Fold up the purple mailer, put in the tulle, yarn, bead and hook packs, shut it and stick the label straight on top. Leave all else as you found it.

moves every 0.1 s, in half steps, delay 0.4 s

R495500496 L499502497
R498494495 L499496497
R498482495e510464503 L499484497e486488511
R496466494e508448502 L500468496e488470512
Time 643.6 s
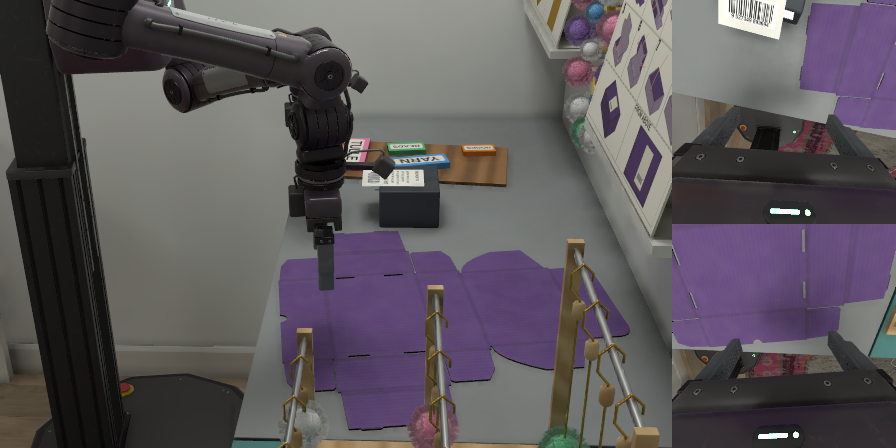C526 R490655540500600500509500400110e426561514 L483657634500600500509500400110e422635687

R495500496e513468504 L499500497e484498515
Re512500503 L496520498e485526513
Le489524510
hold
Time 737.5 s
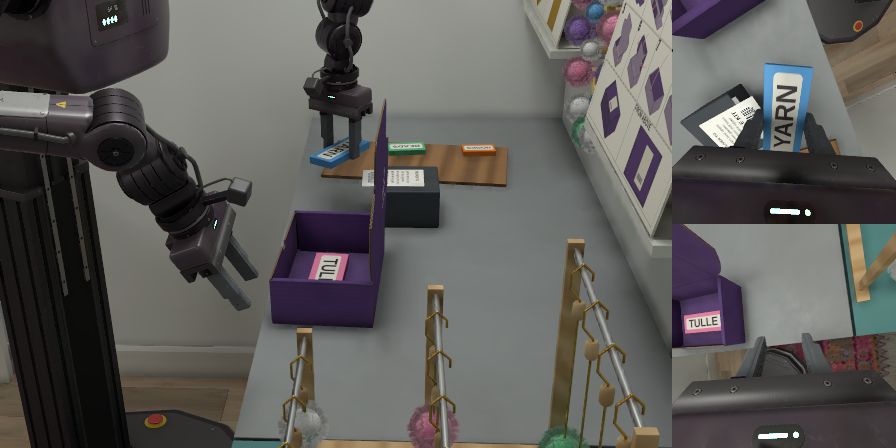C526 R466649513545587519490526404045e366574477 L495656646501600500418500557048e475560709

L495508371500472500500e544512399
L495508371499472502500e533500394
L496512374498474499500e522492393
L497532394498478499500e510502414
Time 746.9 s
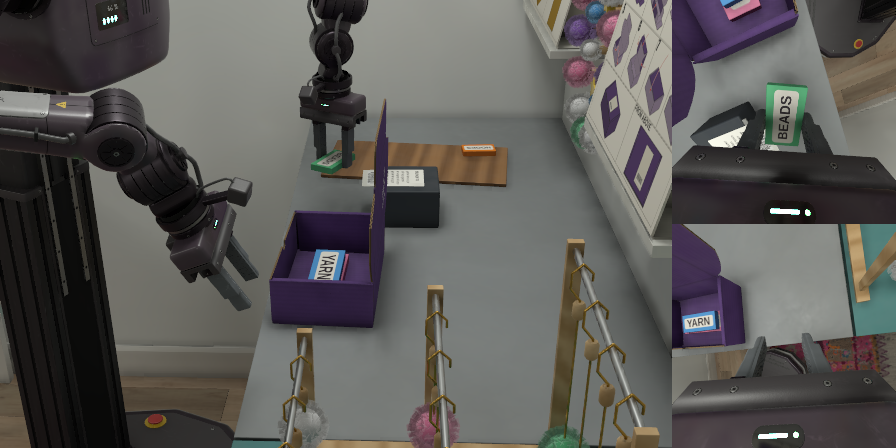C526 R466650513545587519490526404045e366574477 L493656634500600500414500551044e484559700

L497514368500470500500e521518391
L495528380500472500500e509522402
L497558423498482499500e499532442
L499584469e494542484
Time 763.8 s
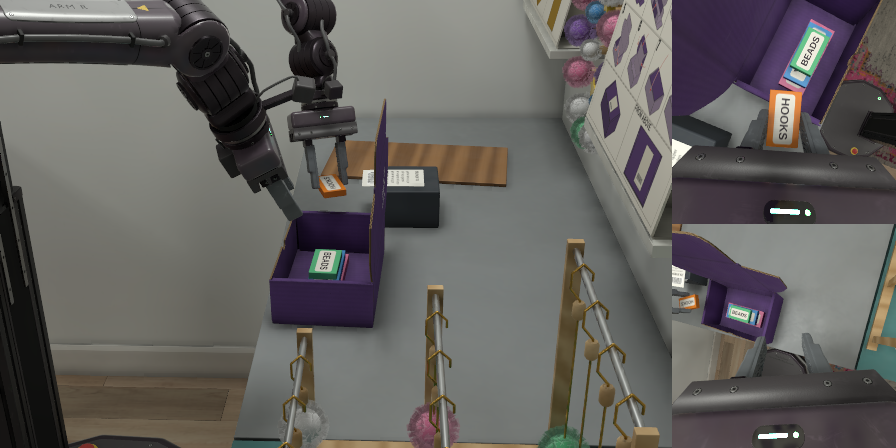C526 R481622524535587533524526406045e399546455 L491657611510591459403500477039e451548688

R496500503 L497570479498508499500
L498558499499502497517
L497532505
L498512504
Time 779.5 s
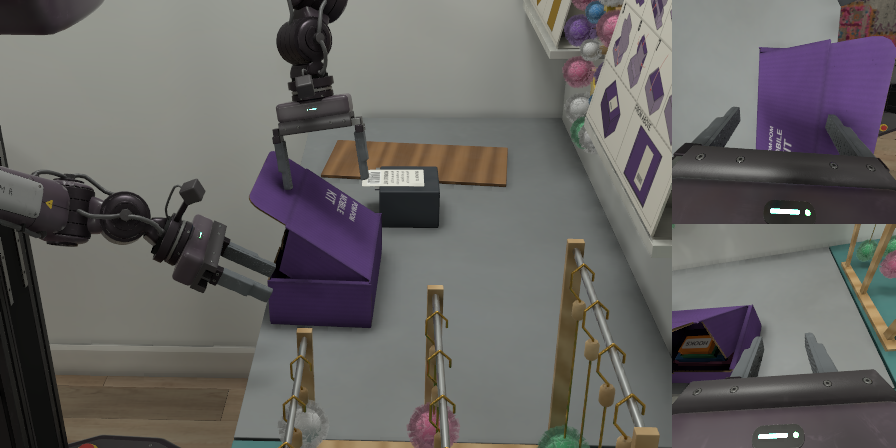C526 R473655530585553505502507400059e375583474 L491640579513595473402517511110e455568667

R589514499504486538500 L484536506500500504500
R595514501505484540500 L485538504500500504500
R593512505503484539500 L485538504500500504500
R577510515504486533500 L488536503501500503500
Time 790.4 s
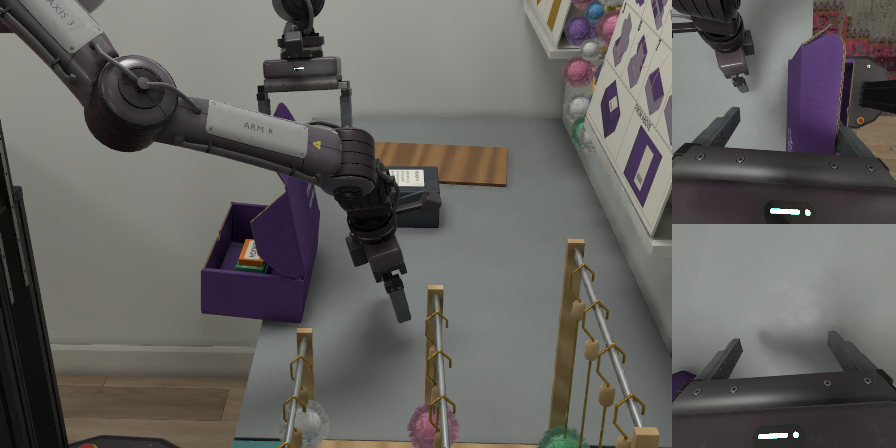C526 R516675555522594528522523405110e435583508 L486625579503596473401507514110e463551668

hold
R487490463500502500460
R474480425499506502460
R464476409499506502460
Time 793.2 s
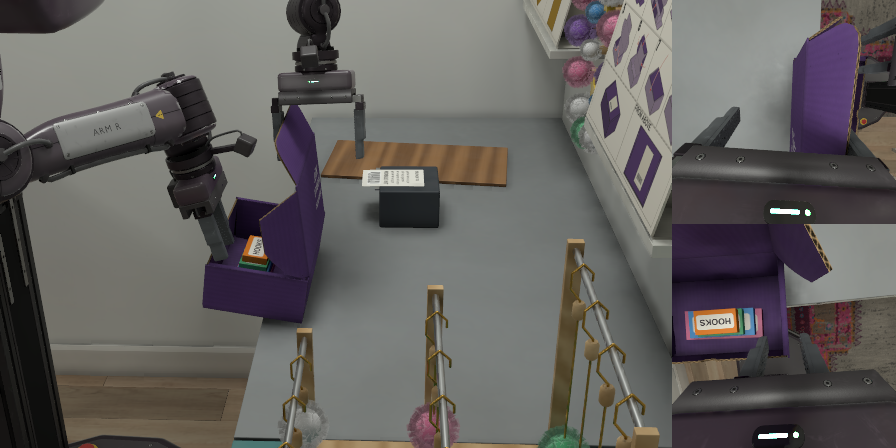C526 R453657556525597496493498400040e396594489 L489630579503596473401507514110e463553666

R495510502
hold
hold
hold
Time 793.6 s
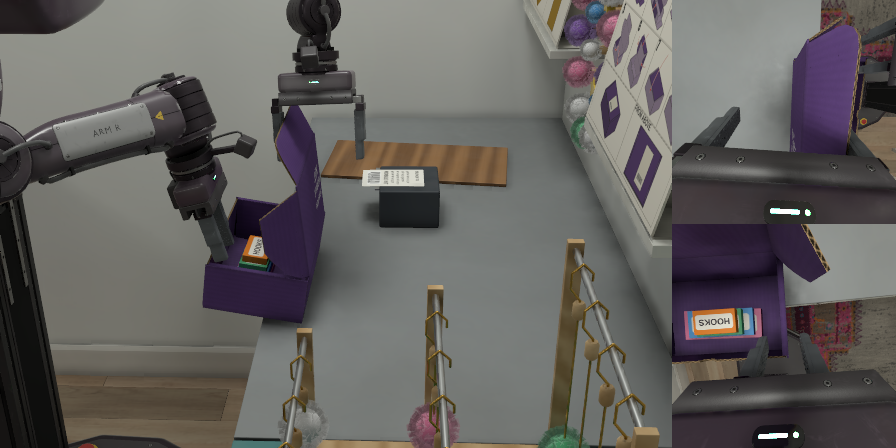C526 R453657556525597497493498400040e396594489 L489630578503596473401507514110e463553666

R497522501500502496500
R496542498502502492500
R501552494503502490500
R504552495502502492500
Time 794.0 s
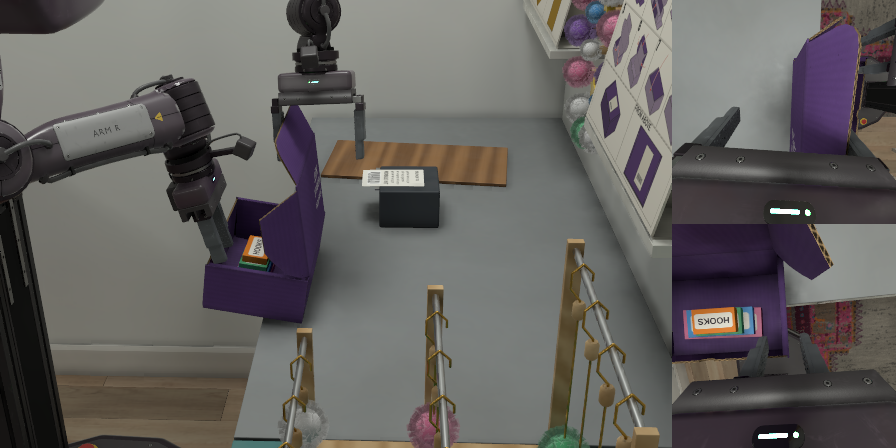C526 R453658556525597497494498400040e397594488 L489630578503596473401507514110e463553666

R508550497502500492500
R509544500502500492500
R507528499
hold
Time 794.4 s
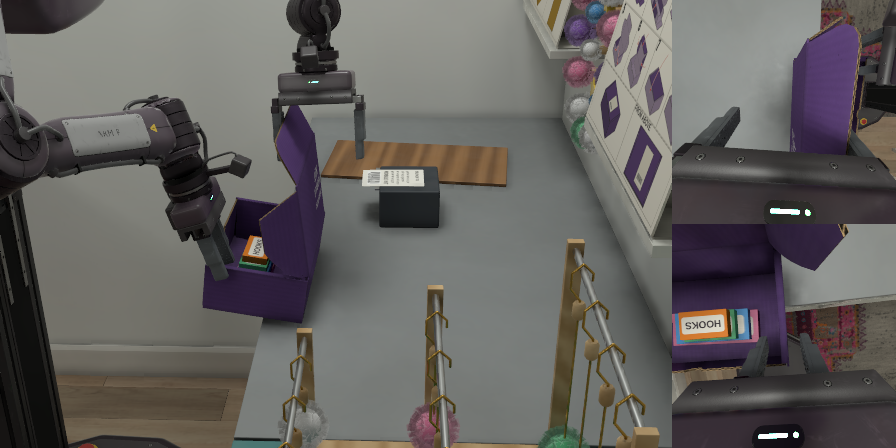C526 R453666556530595497492499400040e404587481 L489630578503596473401507514110e463553666

hold
R497502501500500500460
hold
hold
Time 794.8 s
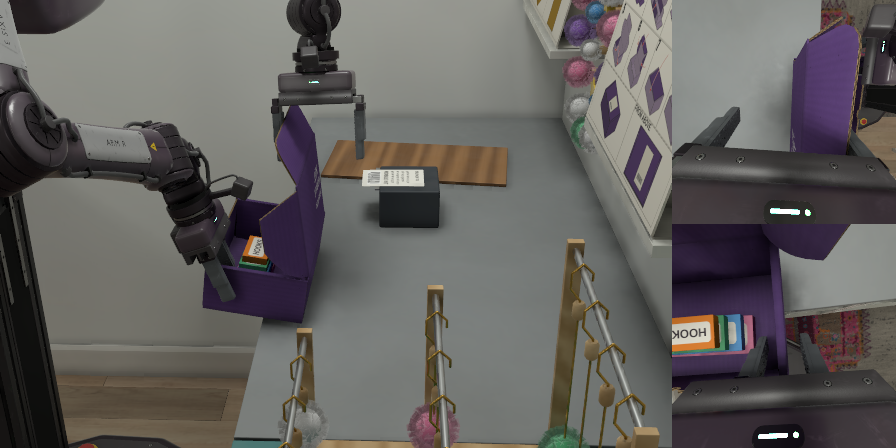C526 R455673555534594497491500400040e409585481 L489630578503596473401507514110e463553666

R498502499
hold
hold
hold
hold
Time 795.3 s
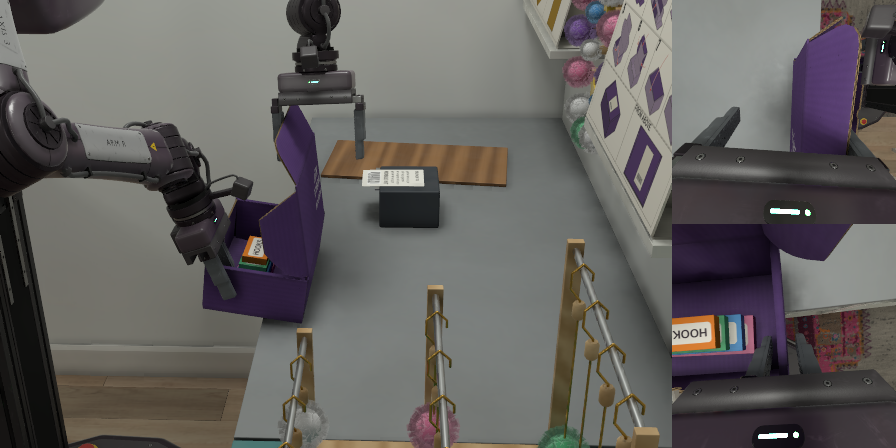C526 R455673555534594497491500400021e409585481 L489630578503596473401507514110e463553666

hold
hold
R497500501
R497498501
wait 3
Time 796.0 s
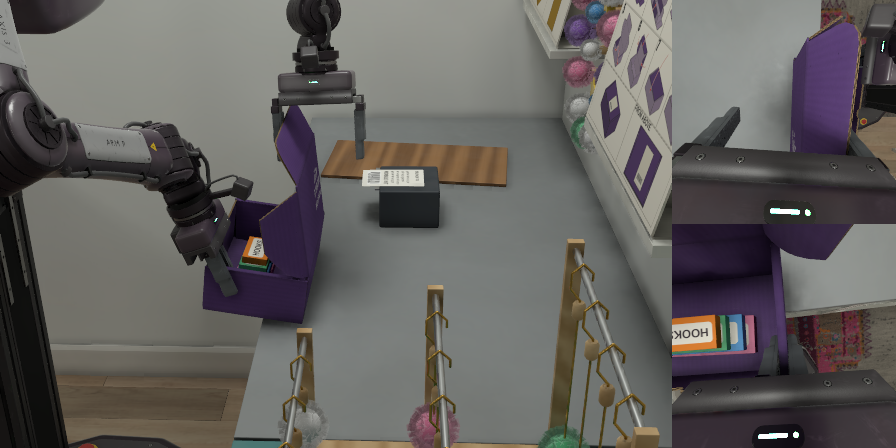C526 R455673555534594497492500400009e409584481 L489630578503596473401507514110e463553666

R504502500499498497500 L504504502
R513502500 L509504500
R526504497500500496500 L514506498
R537506498501500494500e518496504 L521508499
R544506497502500492500e523494507 L521510501
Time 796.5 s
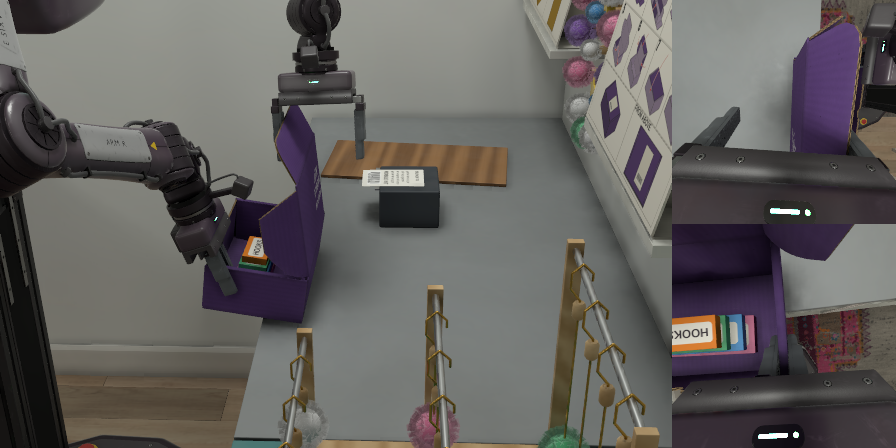C526 R455673555533594497491500400009e409585481 L489630578503596473401507514110e463553666

R548506497500500491500e523494509 L522510504
R547508498501500489500 L519510507
R547510498499500488500 L513512511
R546510497499500488500 L509514513
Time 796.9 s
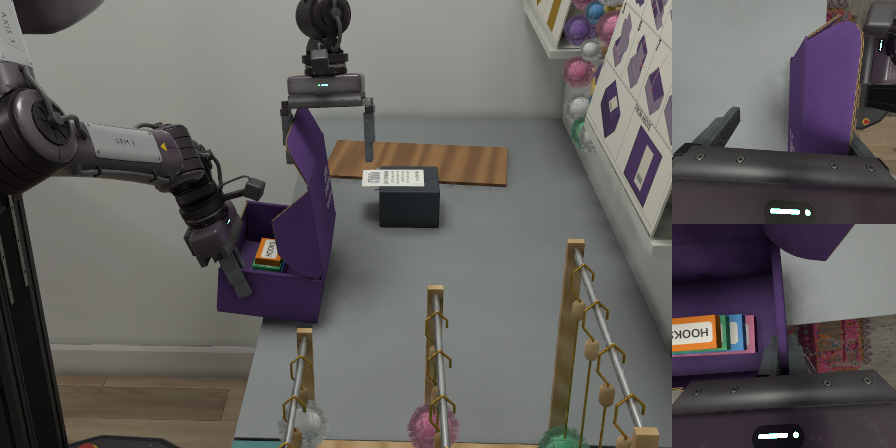C526 R462674555537593497492500400009e412584482 L493631578503596473401507514110e464553664

R541510498501500489500 L510514516
R539508497500500491500 L510514516
R535506497499500493500 L506514514
R528504498 L502514514
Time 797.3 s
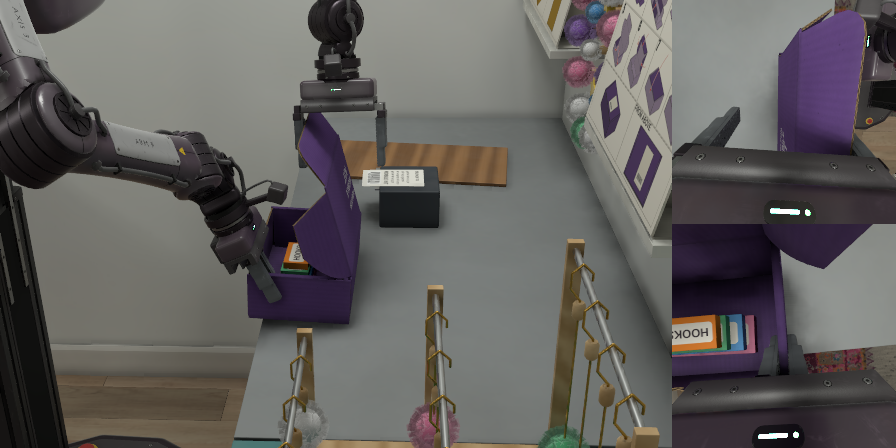C526 R473676554543590496492500400009e417583484 L497633580503596473401507514110e464553664

R517504497500502496500 L498512513
R508506497 L497508507
hold
hold
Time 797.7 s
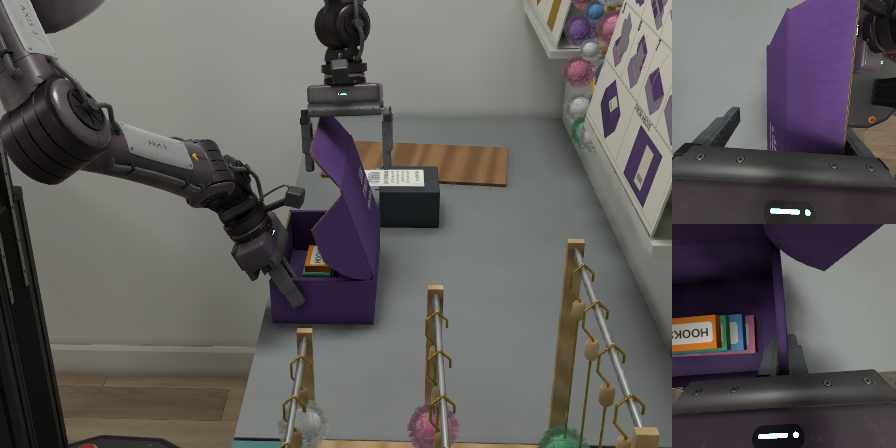C526 R481677553548588496493500400009e420583486 L500636583503596473401507514110e463554665

hold
L500498542
L499494586500500500460
L493492603496498498500
R498504499499500497526 L487492600495494497500
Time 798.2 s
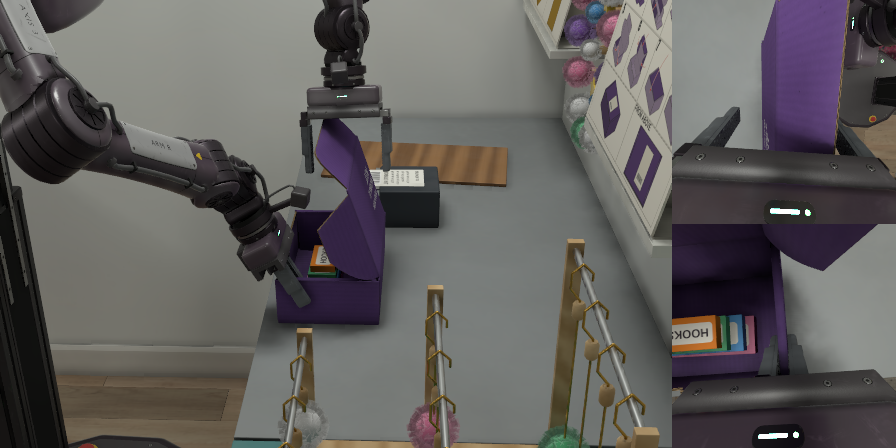C526 R483677553548587497492500400009e420583487 L499637584503596473401507514110e463554666

L485492597493492497500
L482492593491490496460
L479492585484482492471
L477494576477474489478
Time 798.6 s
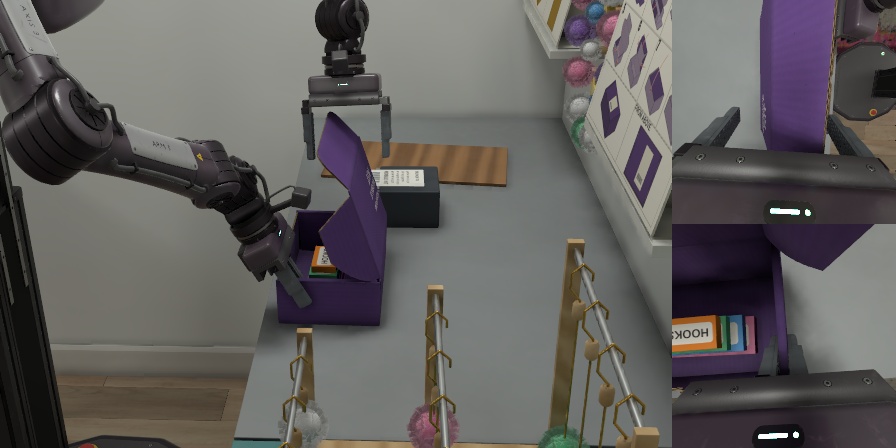C526 R483677553548587496492500400009e420583487 L499636599503596472401507514110e457552678

L476498555472466484500
R496494500 L475502533467460482500
R487462498499498497500e499484479 L478502518465458481500
R478428494500496496510e493470459 L483502512463458480500
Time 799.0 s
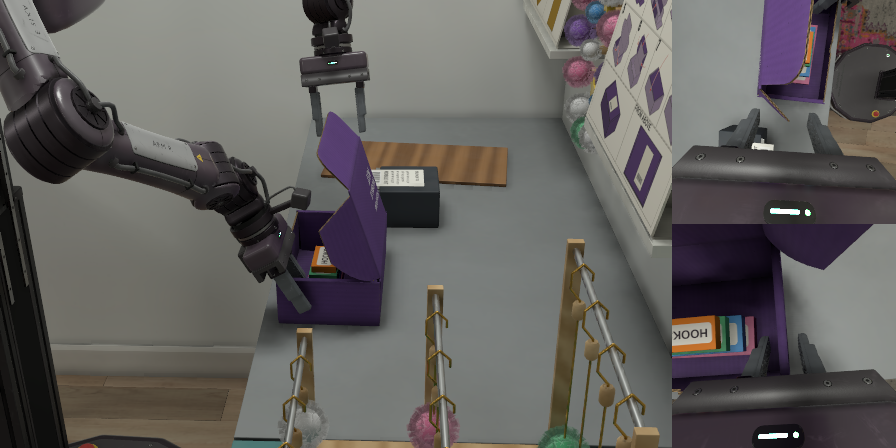C526 R483678553549587496492500400035e420583487 L496634619510593465401512503053e441549697

R473416483500484487500e495446437 L486508502463458480500
R468420469498470477500e500420427 L490514489465460481500
R465432461499460471500 L500522467465460481500
R469442458498456468500 L509532453467462482500
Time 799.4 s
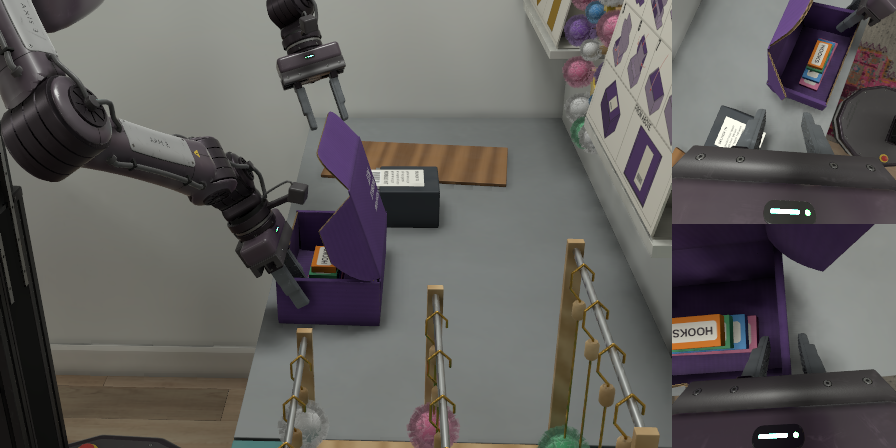C526 R482673553550587496492500400035e420582485 L491634629533580451407521471045e420543709

R490444462497454465500 L507526463478474490500e526554479
R512444470498454462500e458456458 L502512483491490496500
R539448483498452459500e463464467
R559454493497452461500
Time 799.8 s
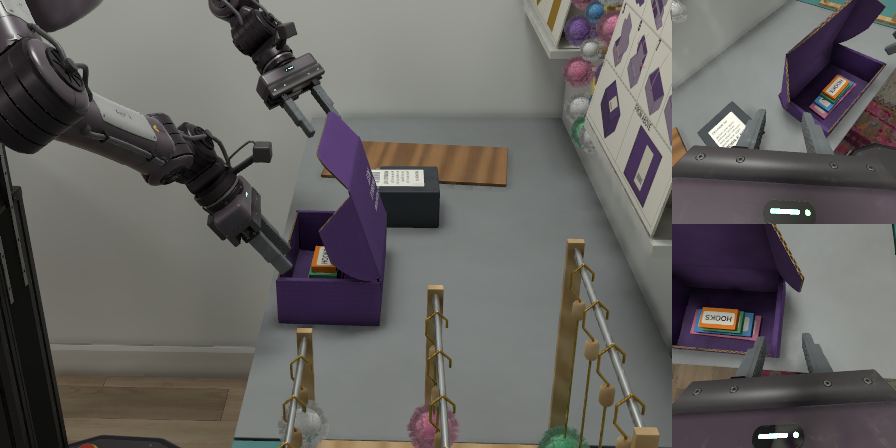C526 R475656548562578507512499401045e420567471 L490636627560559446424521439045e415545710

R547470498497466474500
R518490500
R500500500501498498500
hold
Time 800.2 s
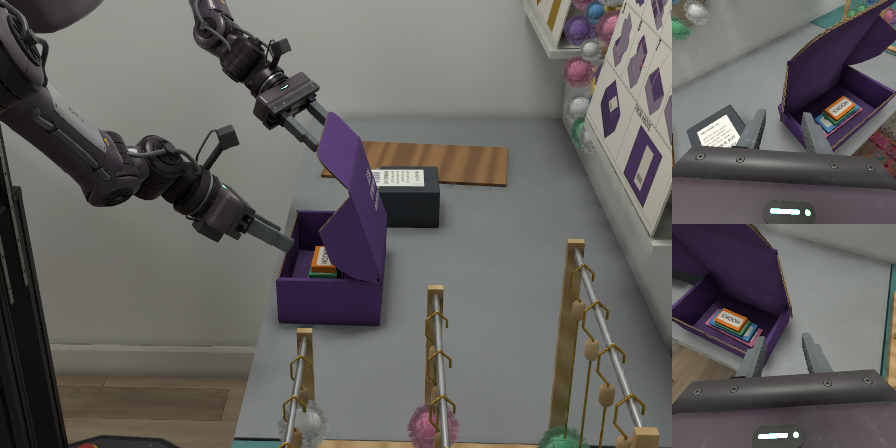C526 R478643542575560530544489411045e413556462 L491639622568551448432518429045e418553707

hold
hold
R500502500
L498502499
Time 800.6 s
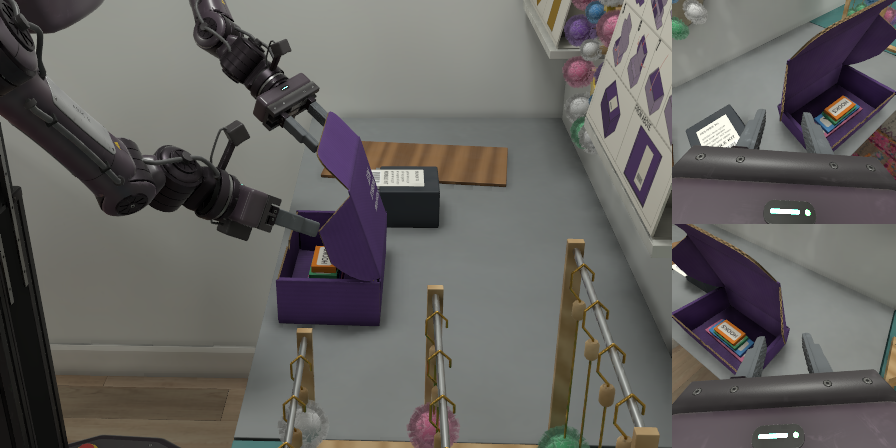C526 R484639542576552540555482419045e412554461 L491639622568551448432518429045e418553707

hold
hold
R520516514501504498485 L519516484501500498485
R542532527502506496500 L541532471502502496500
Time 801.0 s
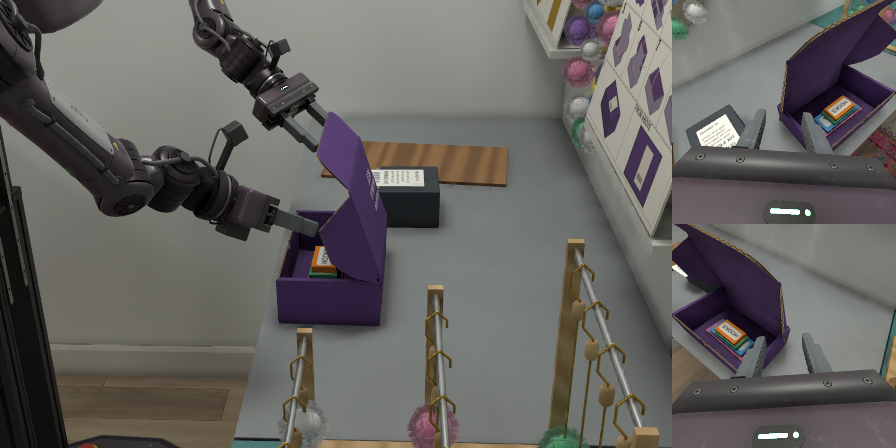C526 R484639542576551540555482419045e412554461 L491639622568551447432518429045e418553707

R551536529502506496500 L549536468
R542530523 L540528473
R521516512500500500500 L519516483
hold
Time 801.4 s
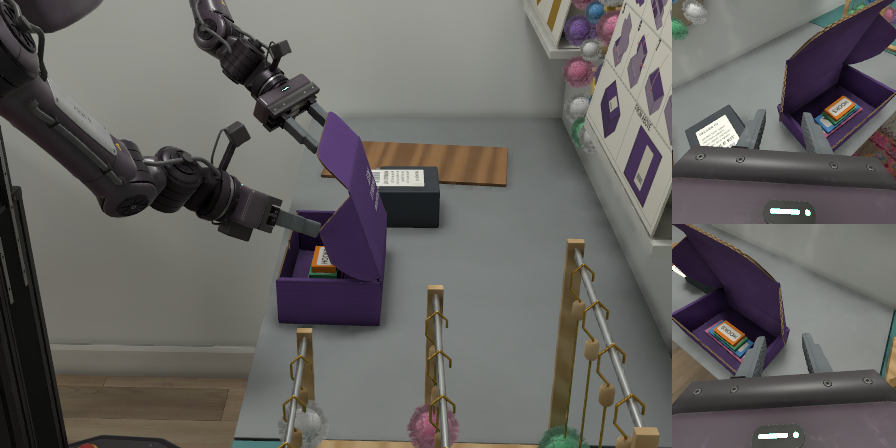C526 R486640543577551540554482418045e414556462 L492641621569551448432518429045e420555706

hold
R496500500500500500470 L495500502500500500470
R500502500
hold
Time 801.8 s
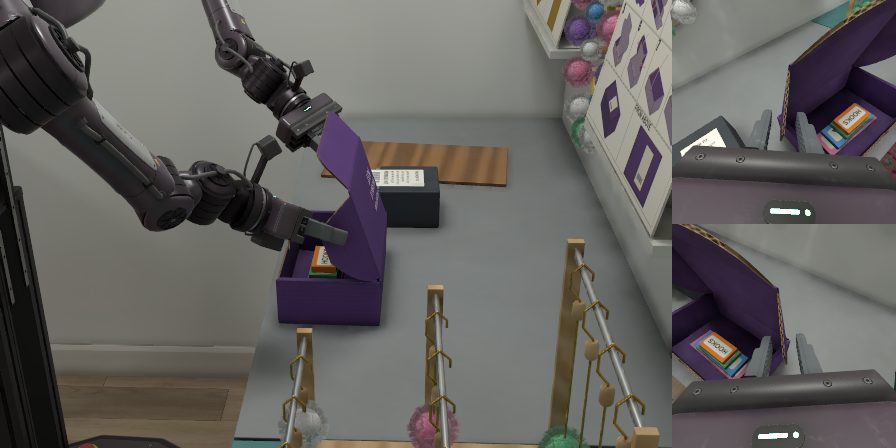C526 R496647548578550538552482417030e421562469 L501647615568550447432519429030e425562701

hold
hold
hold
hold
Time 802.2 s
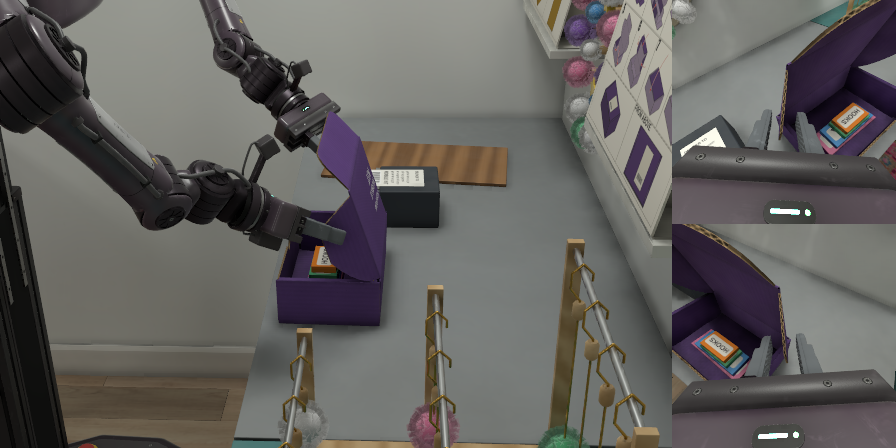C526 R495646548578550538552482417030e421562468 L500646615568550447432519430030e425562701

L496502498
hold
hold
R496502505504514500500 L495502496497486501500
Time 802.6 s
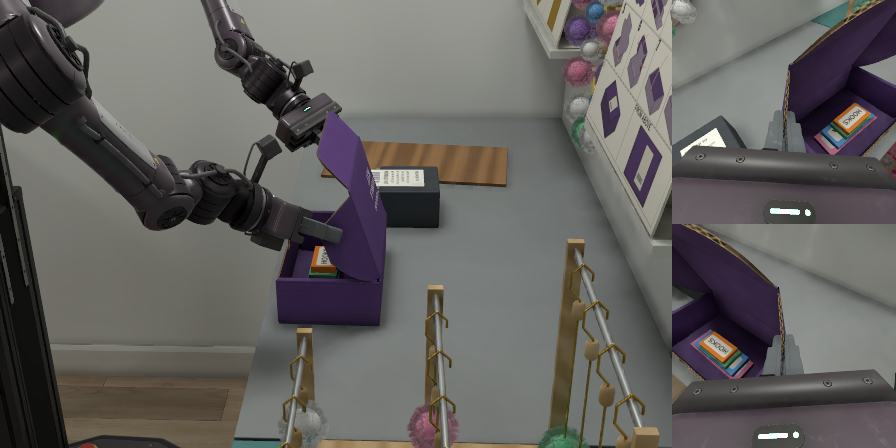C526 R495646548578550538552482417002e421562468 L501646615568550447432519429002e425562701

R494502508509528500500e507524519 L491504491493472501500
R492504512509532500500 L490504489490466502500
R495504511509530500500 L492504489490466502500
R495504511509530500500 L493504488490466502500
R495504511509530500500 L493504488490466502500
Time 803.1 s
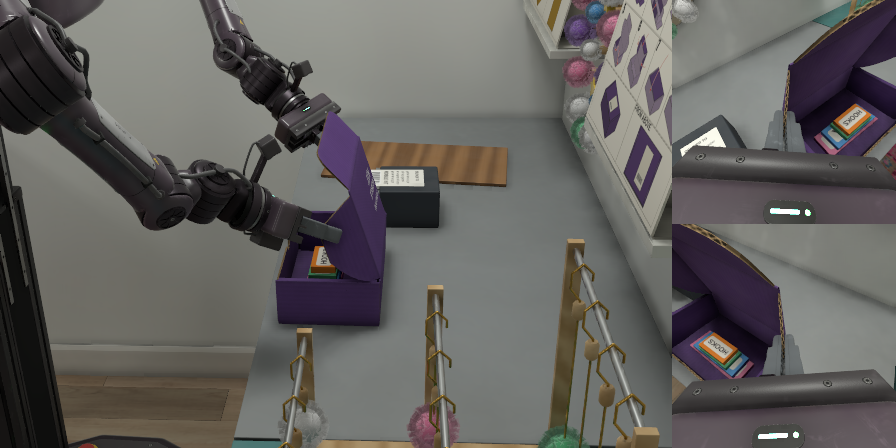C526 R495647548579549535549483414002e421563469 L501646614571550450435518426002e425563700

R497504512509530500500 L494504488490466502500
R497504512509530500500e511534543 L494504488490468502500
R497502512509532500500e511534545 L495504487490468502500e506538461
R497502512509532500500e508534548 L497504488490468502500
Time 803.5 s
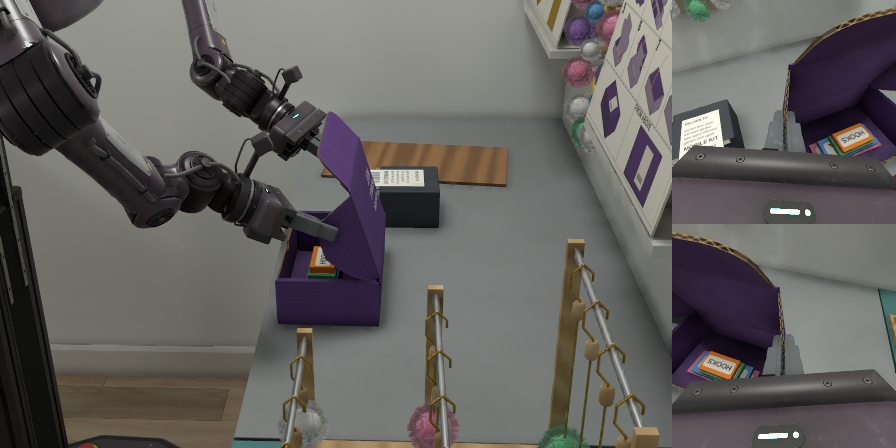C526 R494647550586547520529489405002e422572476 L499647612580548464453512412002e424572695

R498502513510530498500e506534552 L497504488490468502500
R497504512510528498500e506530552 L494504488489470499500
R492510507507516495500e499524539 L488510492493480497500
R483516503503504490500e484522524 L483518498495494491500
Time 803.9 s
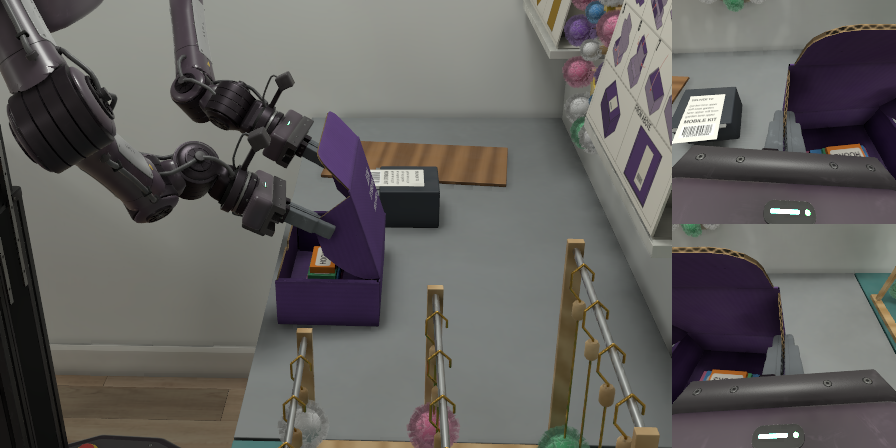C526 R493647553589546500502497400002e423580486 L498647610587546485481503402002e423582687

R479522503501500489500e471524515 L479524501496500489500
R479526503501500489500e464526514 L479526501498502490500
R481528502501498489500e464524511 L480528499498502490500e479514488
R482530500500498491500e464522511 L482530500498502490500e468518487
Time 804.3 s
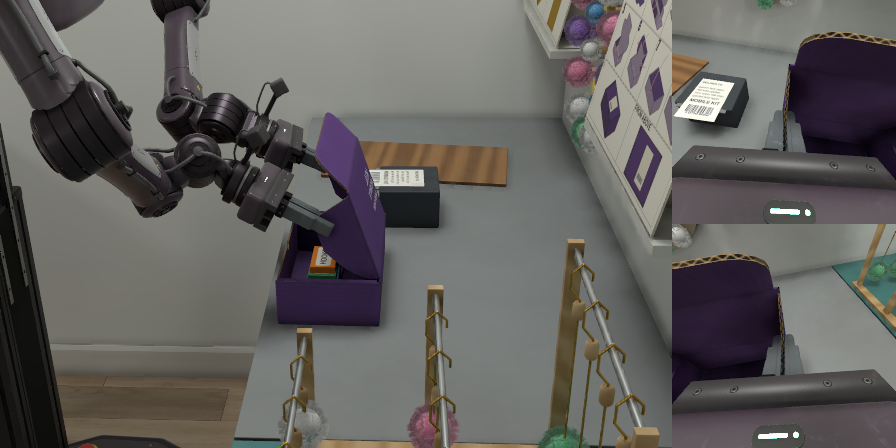C526 R493648555589544486482504402002e424588497 L497648607590544500502497400002e422590676

R482532500500498491500e464522511 L482532500500502491500e464518487
R482534500497496492500e463520513 L484536501499504493500e464516487
R485538499497496492500e464518516 L484538501499504493500e465514485
R487536500499496493500e468516516 L487538500500506491519e470512483
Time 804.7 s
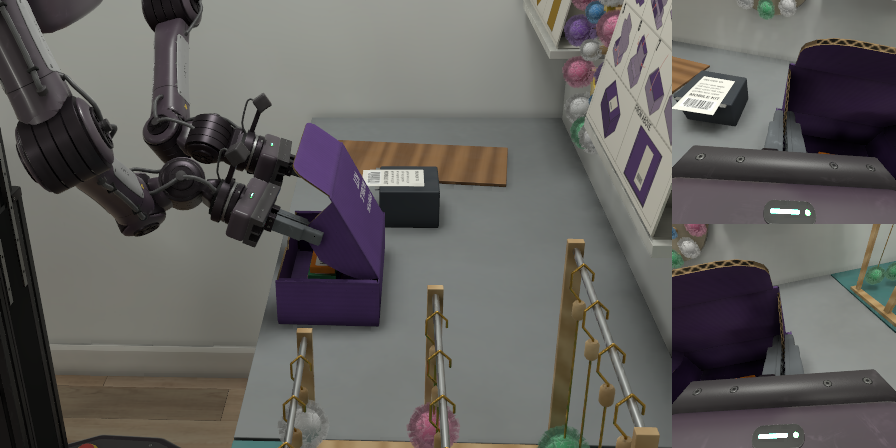C526 R489652555593533486483506402002e416594502 L493651608594533499501495400002e419594672

R491526500499498497500e481508507 L491526500e482506491
hold
hold
hold
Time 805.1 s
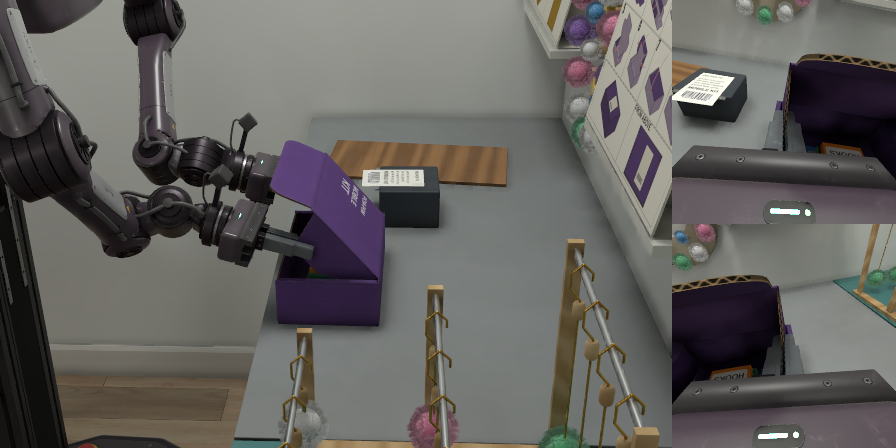C526 R486658555596524488486506401003e408599506 L490657608597524497498494400003e411598667

hold
hold
hold
hold
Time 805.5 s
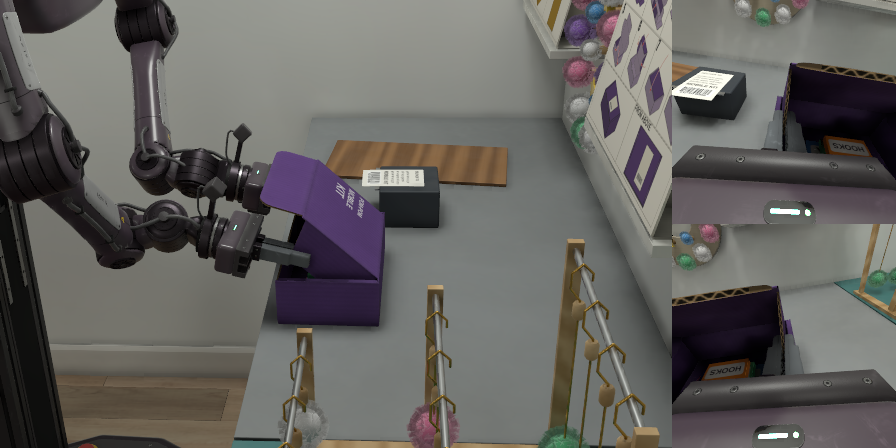C526 R485660555597521489487505401002e405600509 L489660608598521496497495400003e408599665

L500502500
hold
L502502501
hold
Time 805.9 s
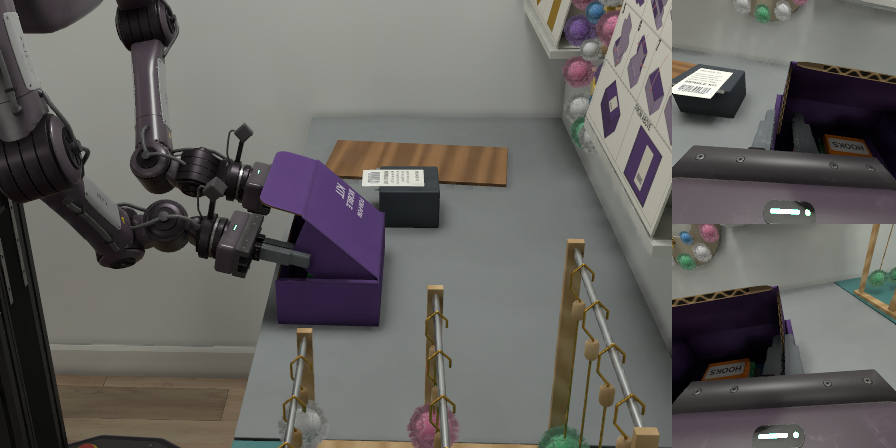C526 R485660555597521489487505401002e405600509 L489661608597523495496494400022e408599666

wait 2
L454490509e461496521
L418476527e425490541
L438478565e430474562
L483484596502504501540e469454583
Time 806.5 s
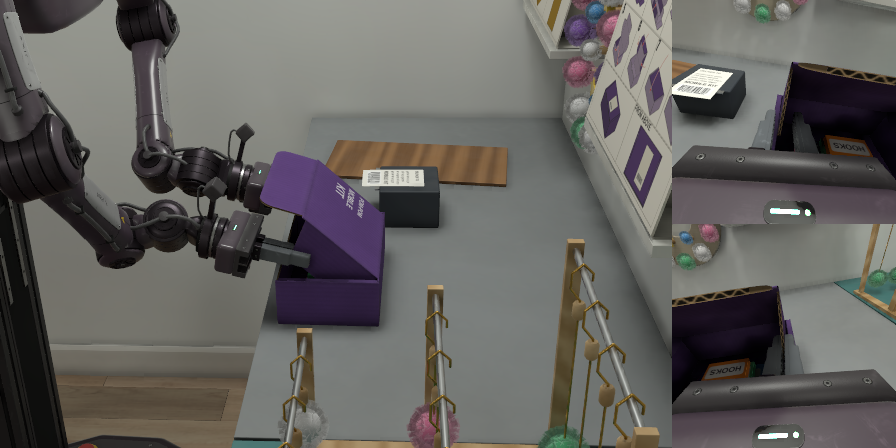C526 R485660555597521489487505401002e405600509 L489661608597523495496494400022e408599666

L506480594510520511540
L510468571518538522540
L506460543521548530540
L501458521522552533540
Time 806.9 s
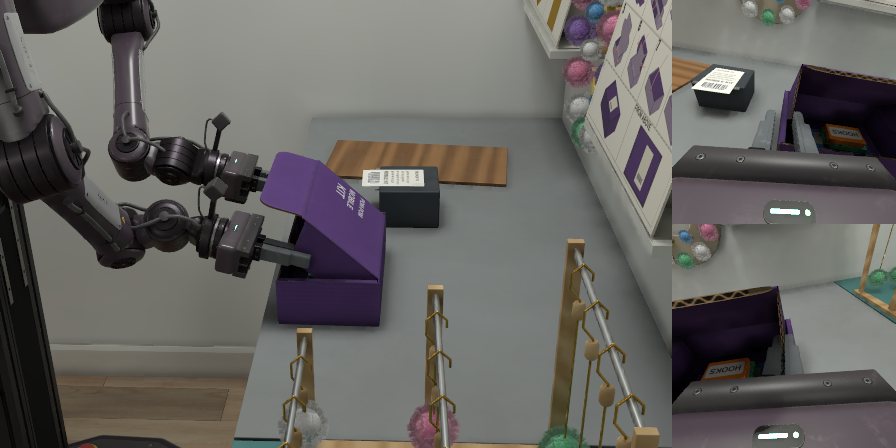C526 R485660555597522489487505401002e405600508 L478657615597523495496494400022e397596674

L498458508524554534539
L497458501525554532540
L495460493524554534540
L493462483524554534536
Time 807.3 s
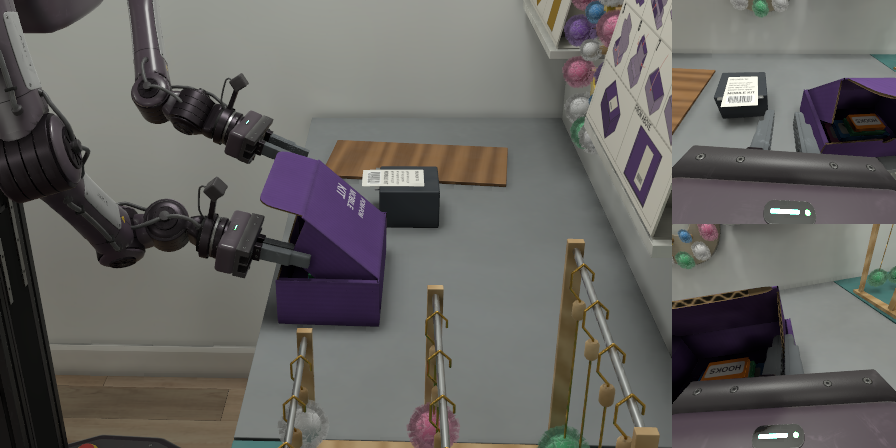C526 R485660555597522489487505401002e405600508 L480651631591535479477502403024e402574700

L493464468522552533500
L495466455522552533500
L495466446523550531500
L495466440523548531500
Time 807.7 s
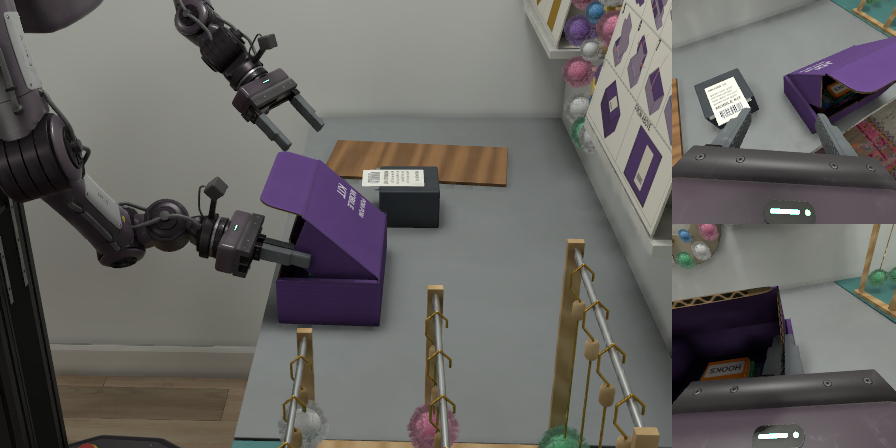C526 R485660556597522489487505401002e405600508 L480641633562564454436508424089e408545712

L497468432524550534500
L497468423524554534500e643562406
L498476408521550530500e653522389
L496494392519542525500e647488378
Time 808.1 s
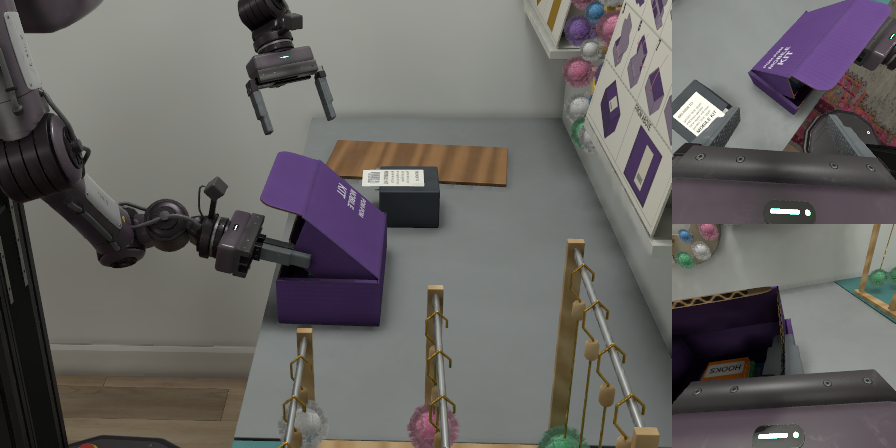C526 R485660556597522489487505401002e405600508 L479633624526583450411500455110e415546710

L496514387516532519500e628468373
L498526388513524515500e603456372
L496536412508516511500e572462392
R498504499502500501520 L496546445505508504500e539476428
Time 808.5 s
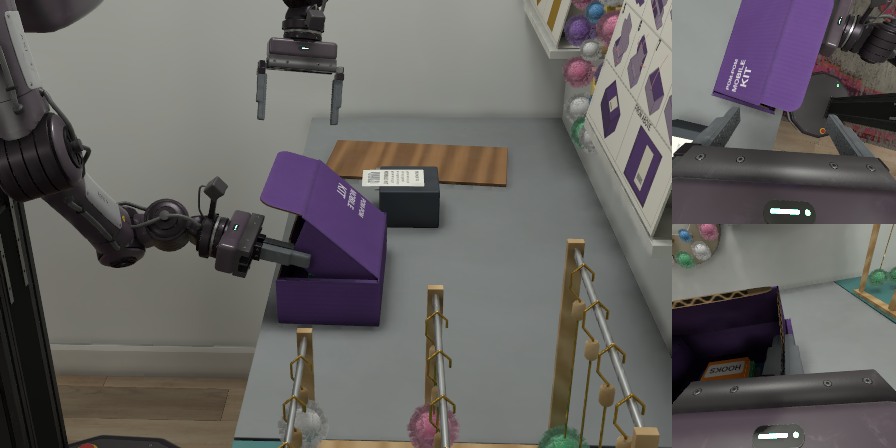C526 R485660556597522489487505401002e405600508 L479626609488592462402483489110e442558692

L494554475502504501500e518492458
L495556493
L496540500
L496518500
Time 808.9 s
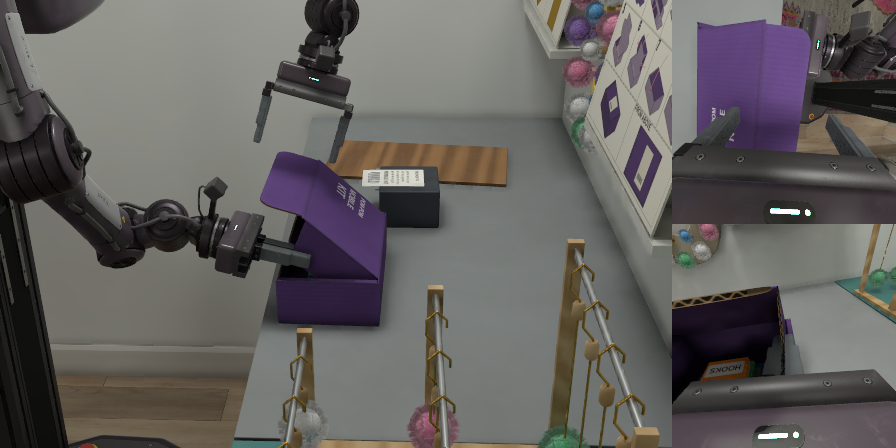C526 R485660555597522489488505401002e405600508 L478631586470592475404471506110e464551666

R500500500
hold
hold
hold
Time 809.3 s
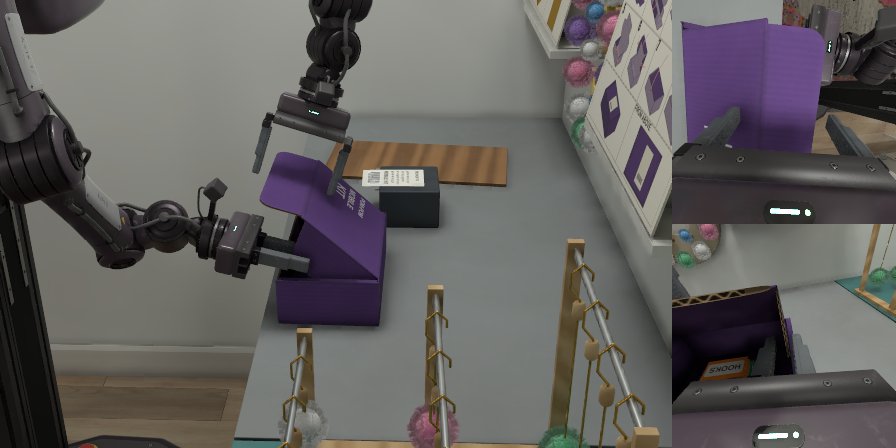C526 R485661555597522489488506401022e405600508 L478642583469592476405470507110e466552660

hold
R498502499
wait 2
R492500498 L497500501
R452490493e461502475
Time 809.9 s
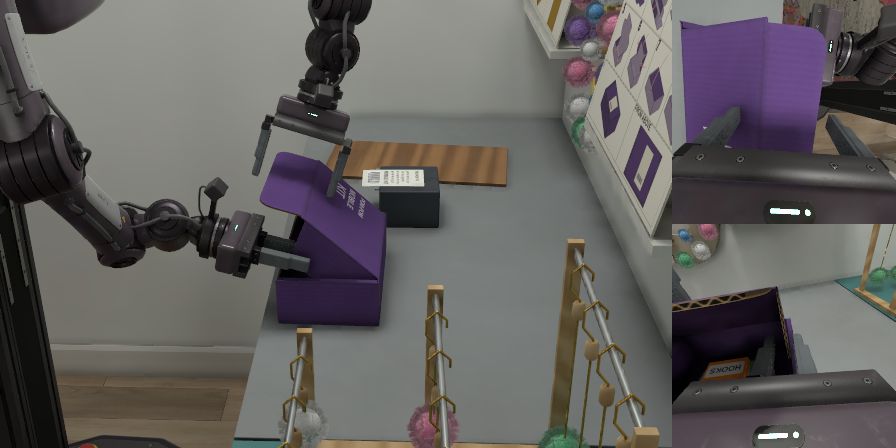C526 R485661555597522489487506401022e405600508 L477642583470592476405470507110e466552660

R416478475e421500453 L497502501
R433478432499500502500e415484424
R472486396500496504540e429462399 L494502499
R502492394501482521540e450430369 L494510499499502493500
R516492417504470538540e473396354 L489520499500502487500
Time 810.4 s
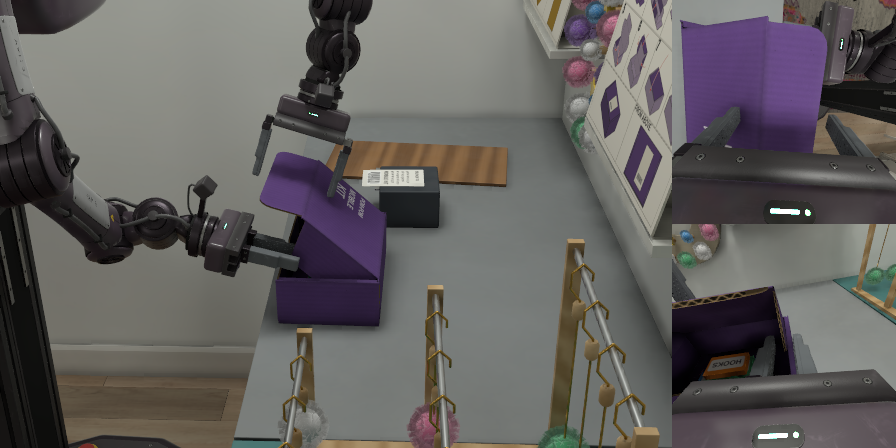C526 R481660555597523489488506401022e402601506 L478642583469592476405470507110e466552660

R529488445505464545540e503384373 L484530501500500482500
R538492467505462545540 L480534504498500477500
R557500483504466542540 L477540507497500474500
R587508495502470538540 L477546507496500471500
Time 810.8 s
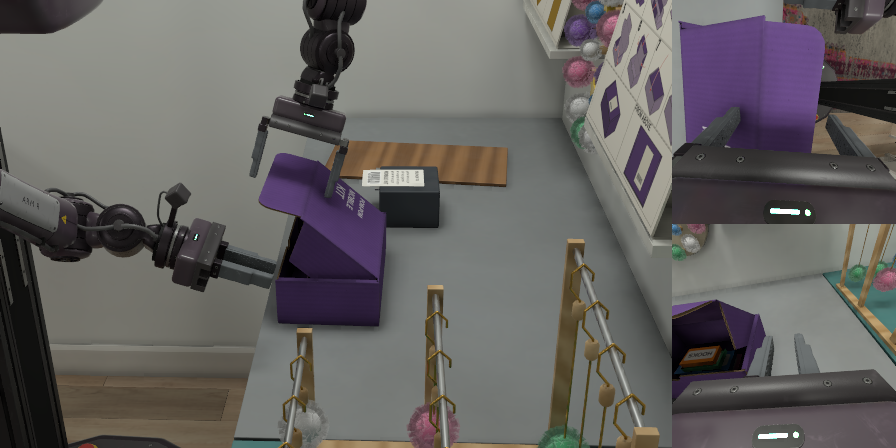C526 R473656534594534498495505400033e386593485 L476643583473593476404474508110e465553661

R611514500501474536526 L478550505497500470500
R618514503501476534500 L481554502498500468500
R614512504501476534500 L486552502498500468500
R607512505502478532500e622506556 L490548502498500472500
